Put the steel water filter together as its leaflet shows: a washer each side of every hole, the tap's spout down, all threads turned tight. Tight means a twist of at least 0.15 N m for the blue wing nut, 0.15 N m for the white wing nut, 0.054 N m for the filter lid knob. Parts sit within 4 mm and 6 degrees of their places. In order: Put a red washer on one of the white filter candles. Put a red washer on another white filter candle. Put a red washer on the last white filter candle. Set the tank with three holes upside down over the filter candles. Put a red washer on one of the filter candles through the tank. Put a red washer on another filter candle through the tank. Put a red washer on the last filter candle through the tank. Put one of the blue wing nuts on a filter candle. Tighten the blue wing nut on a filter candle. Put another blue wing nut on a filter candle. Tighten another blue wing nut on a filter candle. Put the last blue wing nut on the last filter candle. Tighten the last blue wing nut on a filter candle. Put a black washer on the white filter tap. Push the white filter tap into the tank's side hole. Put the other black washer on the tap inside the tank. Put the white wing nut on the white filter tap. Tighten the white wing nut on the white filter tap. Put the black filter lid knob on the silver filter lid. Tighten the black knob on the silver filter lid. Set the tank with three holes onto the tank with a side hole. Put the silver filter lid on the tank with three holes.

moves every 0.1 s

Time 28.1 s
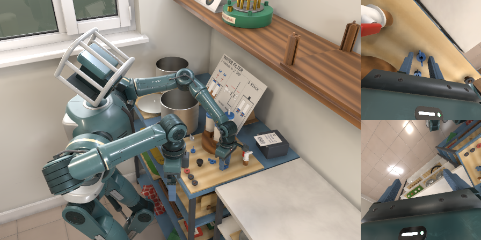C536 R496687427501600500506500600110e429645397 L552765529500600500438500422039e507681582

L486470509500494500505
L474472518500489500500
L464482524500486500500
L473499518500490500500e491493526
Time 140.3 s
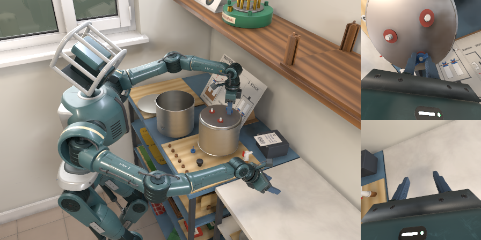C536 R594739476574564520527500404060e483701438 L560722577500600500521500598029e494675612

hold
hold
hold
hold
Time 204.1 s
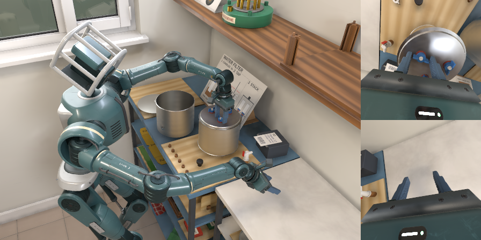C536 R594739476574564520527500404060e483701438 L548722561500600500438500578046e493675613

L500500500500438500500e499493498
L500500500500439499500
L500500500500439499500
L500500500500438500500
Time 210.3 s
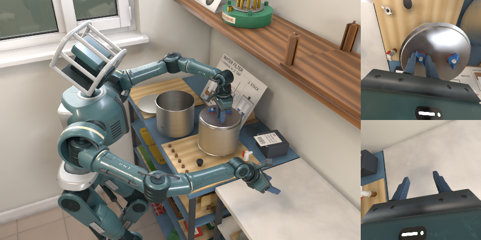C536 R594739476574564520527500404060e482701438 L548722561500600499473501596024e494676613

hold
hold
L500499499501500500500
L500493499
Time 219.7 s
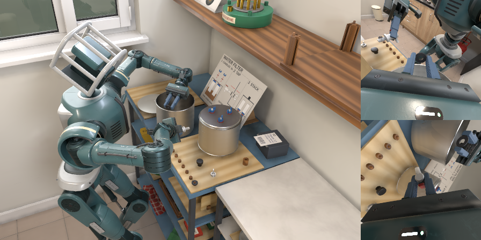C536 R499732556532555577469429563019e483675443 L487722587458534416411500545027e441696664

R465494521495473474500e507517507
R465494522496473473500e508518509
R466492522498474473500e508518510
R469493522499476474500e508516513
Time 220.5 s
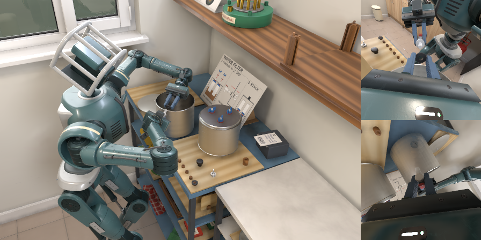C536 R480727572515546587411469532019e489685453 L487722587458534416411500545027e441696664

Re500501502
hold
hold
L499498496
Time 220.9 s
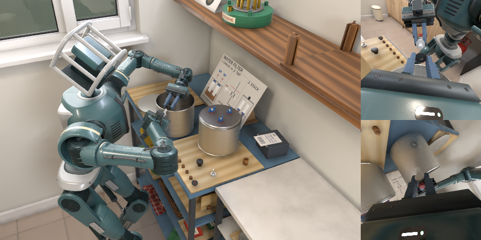C536 R480727572515546587410469532019e489685453 L487722587458534416411500545027e441696664

L498496492
L496495486
L495495483
L495498485
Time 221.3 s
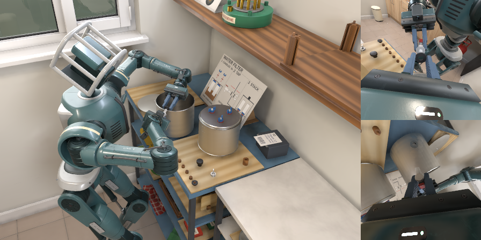C536 R480727572515546587410469532019e489685453 L485720581458534416411500545027e442696664

L496501490
L497502494
L498502497
L499501498
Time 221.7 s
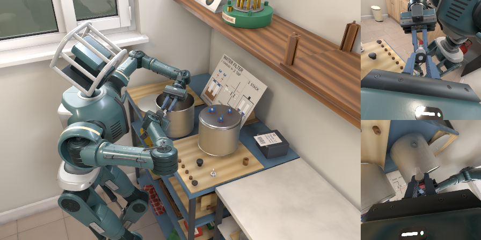C536 R480727572515546587410469532019e489685453 L484721579458534416411500545027e442696664

hold
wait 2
L498501496
L496503493
L495504491
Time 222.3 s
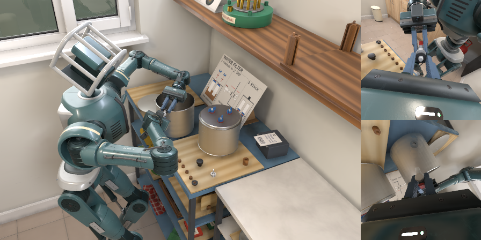C536 R480727572515546587410469532019e489685453 L483721577458534416411500545027e442696664

L496503492500500500511
L498502495
hold
L500500500
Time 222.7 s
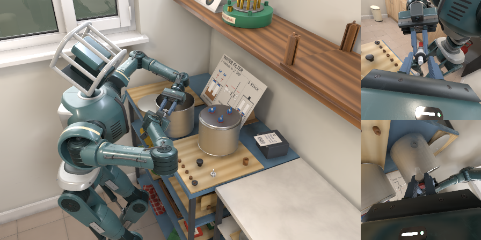C536 R480727572516547587410469532019e489685453 L482722575458534416411500545038e443697663

hold
L502498504
L505495510500500500506
L509491518
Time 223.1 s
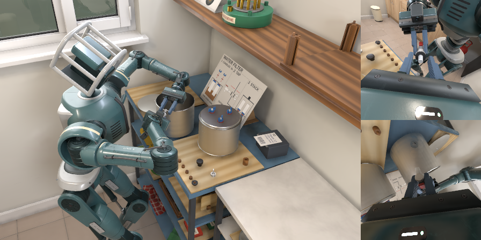C536 R480727572516546587410469532019e489685453 L483722577458534416411500545039e443696664

L511486523
L512475523
L510467519e500493501
L507469513e501493501
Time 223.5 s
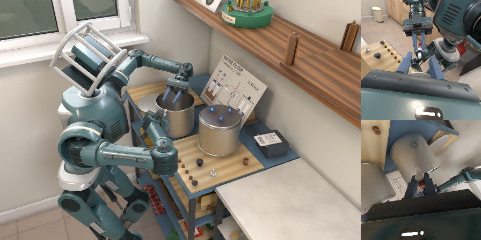C536 R480727572515546587410469532019e489685453 L488712586458534416411500545044e442695664

L504479509e501496500
L502489504e502499500
L501496501e500499500
hold
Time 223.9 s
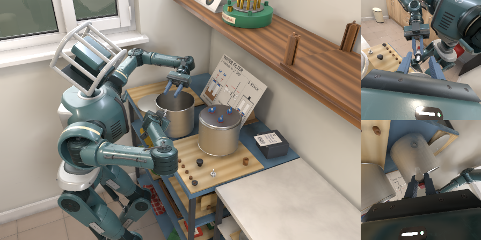C536 R480727572515546587410469532019e489685453 L489706589458534416411500545044e442693664

hold
hold
hold
B497500505
B487500519
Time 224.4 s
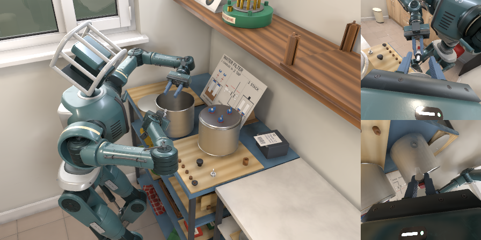C536 R480727572515546587410469532019e489685453 L489706589458534416411500545044e442693664

B475501537
B467501548
B467501546
B477501532
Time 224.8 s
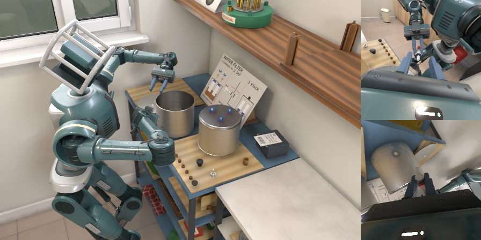C536 R464727581506547588407469522019e486685465 L471706598467534412406500535044e414693668

B491501514
hold
hold
hold
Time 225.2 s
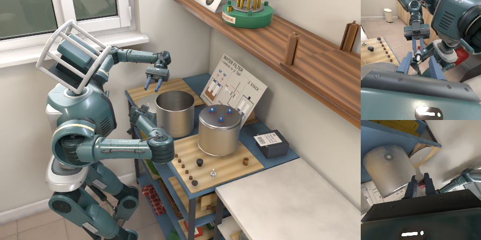C536 R459727584502546589407469519019e485685467 L465706601470534411405500531044e408693669

hold
hold
R507511497496504500500
R514523493492508500500
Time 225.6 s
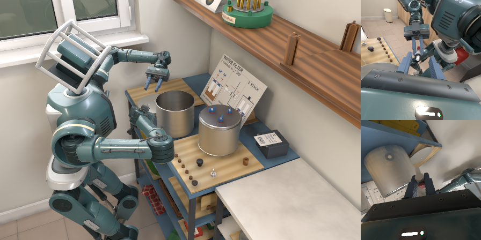C536 R460729583504548587407470521019e485685467 L465706601470534411405500531044e408693669

R522537489487513501500
R529548485483517501500
R532554483482520500500
R531552483483520499500e502510520
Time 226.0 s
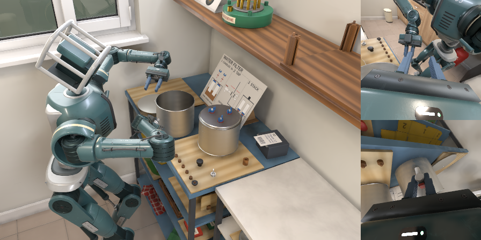C536 R471747578522566572415476548019e486689472 L465706601470534411405500532044e408693669

R524542485486517499500
R517529489490512499500
R509515494494506500500
R504505498498502500500
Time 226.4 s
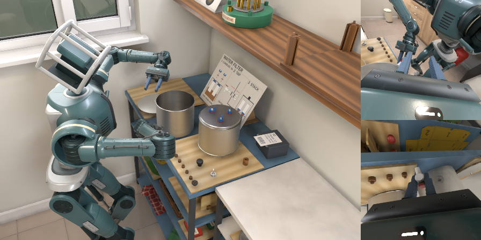C536 R479760573535575556425486565019e486691478 L465706601470534411405500532044e408693669

hold
hold
R495499505 L505503491499501493500
R490500510 L512507480498502485500
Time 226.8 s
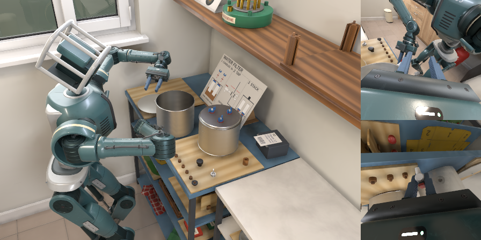C536 R478760574535575556426486565019e486692478 L466706600471535411405503532044e409694669

R485500517500500501500 L520511467498503474500
R482500521 L526514458498504467500
R482500521 L528515452498506463500
R487500518 L529516452499507462500
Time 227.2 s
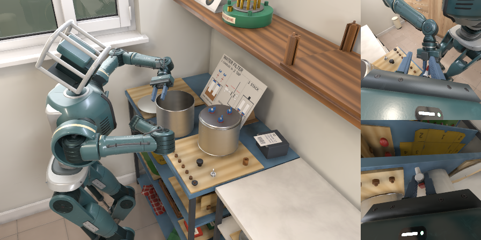C536 R472761581534576556426485565019e485694488 L475712583482542411418544537044e418696667

R496500513 L529516452501507462500e533505489
R502500510 L529517452502508462500e534505487
R505500508 L528518452504509462500e537506483
R505500507 L528519453505509462500e536508481
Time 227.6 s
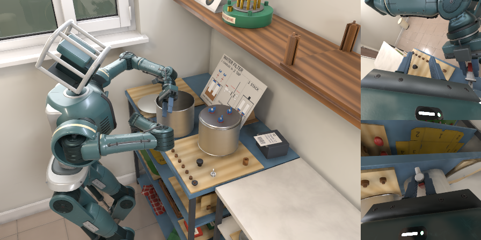C536 R471761586534576556426485565019e485694492 L487719563497550413457578546044e433698661

R505500505 L527519453506510463500e537507478
R503500504 L526521453507510464500e537505475
L525523453509511464500
L524523453511511464500
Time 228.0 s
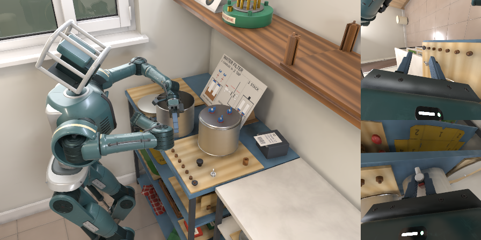C536 R473761588534576556426485565019e485694493 L497726546511555417502583555044e448701651

L524524454512512465500
L524524454513512465500
L523526455515513466500
L521525456515512468500e530496455
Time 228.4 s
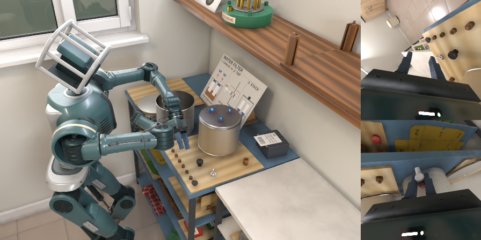C536 R473761588534576556426485565019e485694493 L506736526526560424550559563044e463701635

L518520465513510475500e522499462
L513514475510507482500e514502472
L507508488506503490500e507503484
Le502499496
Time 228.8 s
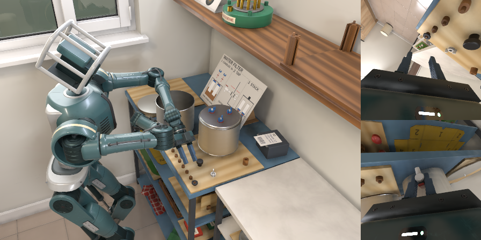C536 R473761588534576556426485565019e485694493 L513744513536562430573528562044e470701622

hold
hold
L501500500
hold
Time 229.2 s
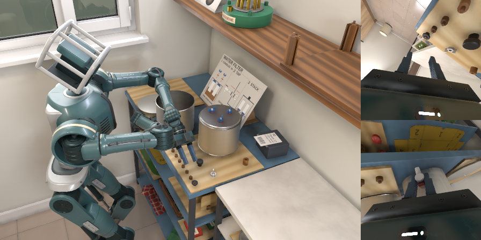C536 R473761588534576556426485565019e485694493 L513744513537562431573527563044e470701622

Le501495499
Le503480497
Le504471495
Le503469494
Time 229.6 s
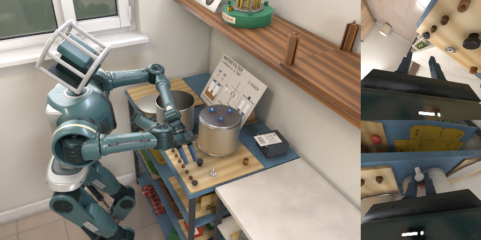C536 R473761588534576556426485565019e485694493 L513744513537562431573527563044e471694621

L499500500e502469493
Le502473490
R500500500
hold
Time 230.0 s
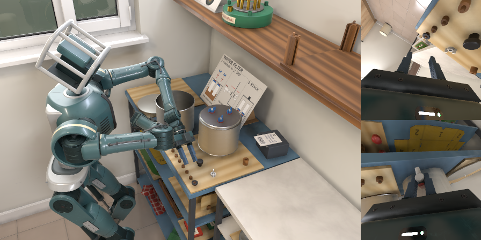C536 R473761588534576556426485565019e485694493 L513744513537562431573527563044e471684618

L500500500
hold
hold
L503503494502502497500
L506508488505504492500
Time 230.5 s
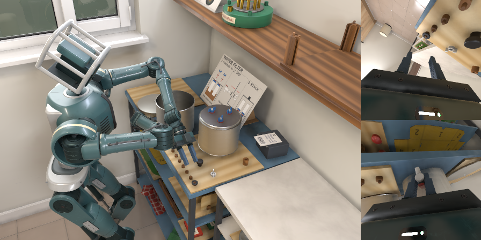C536 R473761588534576556426485565019e485694493 L514745511538562431575523562044e472684617

L510516479509507486500
L512521475511508483500
L509521481509506488500
L504518491504503494500
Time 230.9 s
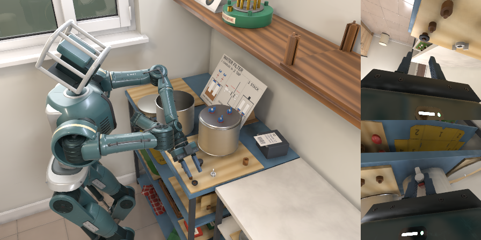C536 R473761588534576556426485565019e485694493 L518753503543563436582501557044e475690606

L501511498
hold
hold
R502500502 L500505499
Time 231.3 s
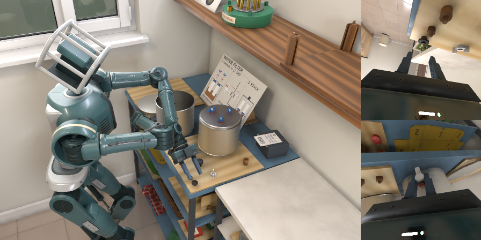C536 R473761588534576556426485565019e485694493 L518755503544563436583500556044e475692605

R505500505 L501512498500499500496
R506500507 L501520497
R506500507 L500523498
L500518499
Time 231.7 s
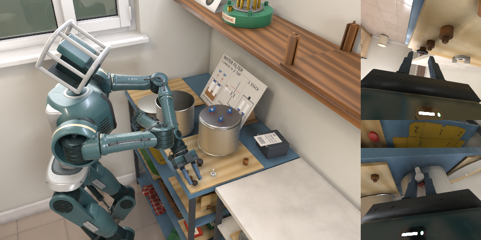C536 R475761591534576556426485565019e484694495 L518763502544563436582500557040e475699604

L500511499500500500477
L500505499
hold
hold
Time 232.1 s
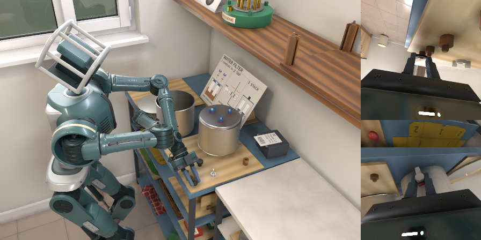C536 R475761591534576556426485565019e484694495 L518765501544563436582500557027e475701603

L500500501
L500493501
L500484502500500501500
L497472511498497508500e501465510
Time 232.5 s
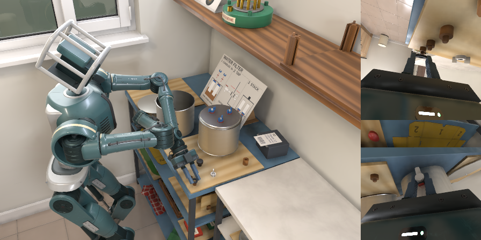C536 R475761590534576556426485565019e484694495 L518761502543563436582502557027e475699604

L493465524496493516500e496450519
L489464534495490522500e491446525
L488467538495488524500e487460531
L488467541495486527500e484477538
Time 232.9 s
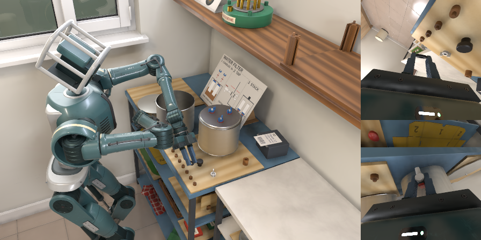C536 R475761590534576556426485565019e484694495 L514746516532571437567529568027e472680614

L485467544495485529500e480490545
L483465547496484530500
L482466548498483531500
L483468550500482532500
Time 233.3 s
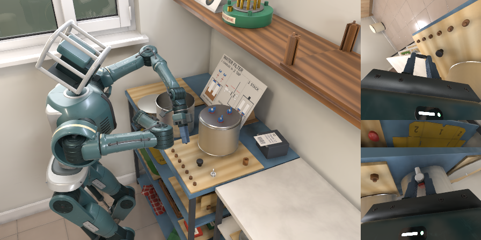C536 R475761591534576556426485565019e484694495 L508734534517577439536553577027e463676632

L482471553501482532500
L482476556503481532500e475491528
L481481558505480531500e475489524
L481487559507479531500e475491522
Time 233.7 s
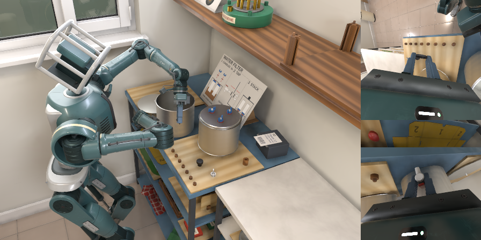C536 R475761590534576556426485565019e484694495 L499722559495583444483554582027e452672644

L480493560508479530500e477497520
L480498561509479529500e477498519
L480501562511480528500e479499516
L480504562513480527500e481501514
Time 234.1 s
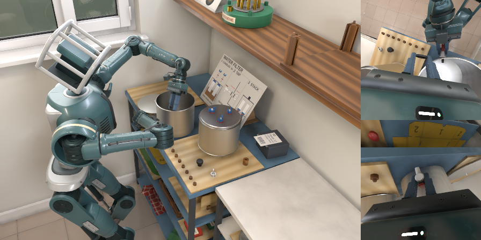C536 R475761591534576556426485565019e484694495 L492721581478584450446532578027e443671652

L480505562514480526500e483502512
L484515550512484521500e488504509
L489532529508491513500e496509505
L494545511504496506500e503513502
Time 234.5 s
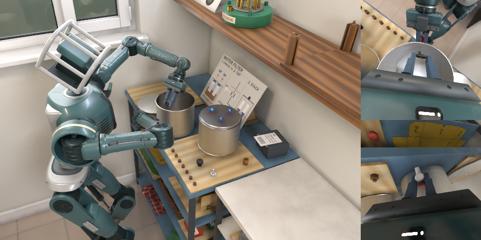C536 R475761591534576556426485565019e484694495 L485731601464583457425501566027e438673656

L496548503502499502500
L497541500
L498532499
L499519499
